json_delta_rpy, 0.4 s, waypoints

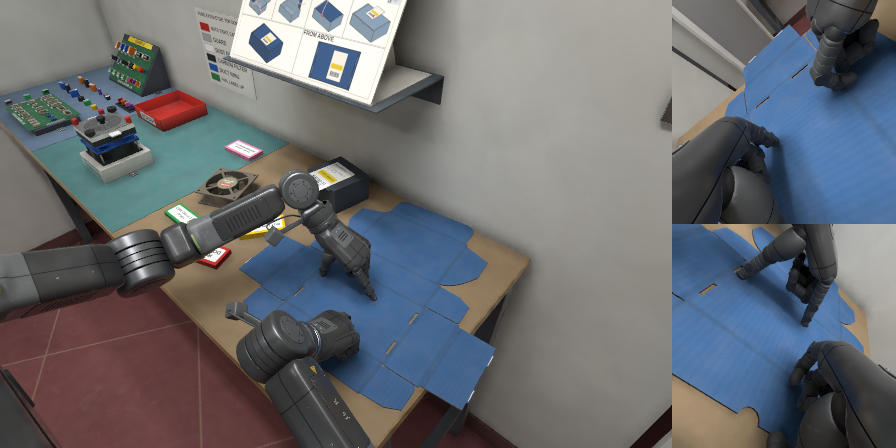R 424 -31 0, 9 0 -100, 100 1 9, 31, tips 16 15 107, 16 78 107, 7 43 74, -10 40 67, -22 39 60. L 567 34 12, 7 0 -100, -7 100 0, 74, tips 15 14 122, 15 -106 123, 6 -43 75, -10 -40 66, -21 -39 60. Base. Camera 121 -313 643, 59 49 -64, 62 -79 -3

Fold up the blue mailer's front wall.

{"right": {"position": {"x": 8.7, "y": -1.0, "z": 10.6}, "rotation": {"roll": 0.3, "pitch": -16.0, "yaw": -0.4}, "grip": 0.31, "thumb": {"thumb_x": 0.3, "thumb_y": 1.2, "thumb_z": -0.2}, "index": {"index_x": 0.0, "index_y": 0.1, "index_z": 0.0}, "middle": {"middle_x": 0.0, "middle_y": 0.0, "middle_z": 0.1}, "ring": {"ring_x": 0.0, "ring_y": 0.1, "ring_z": 0.0}, "little": {"little_x": 0.2, "little_y": 0.0, "little_z": 0.1}}, "left": {"position": {"x": -2.3, "y": 1.4, "z": -19.7}, "rotation": {"roll": 0.3, "pitch": 0.9, "yaw": 0.1}, "grip": 0.61, "thumb": {"thumb_x": 2.4, "thumb_y": -12.1, "thumb_z": 3.0}, "index": {"index_x": 0.6, "index_y": 0.6, "index_z": 0.8}, "middle": {"middle_x": 0.0, "middle_y": 0.0, "middle_z": -0.1}, "ring": {"ring_x": -0.7, "ring_y": -0.2, "ring_z": 0.4}, "little": {"little_x": 0.3, "little_y": -0.1, "little_z": -0.1}}, "base": {"forward": 0.0, "left": 0.2, "turn_left": 0.0}}
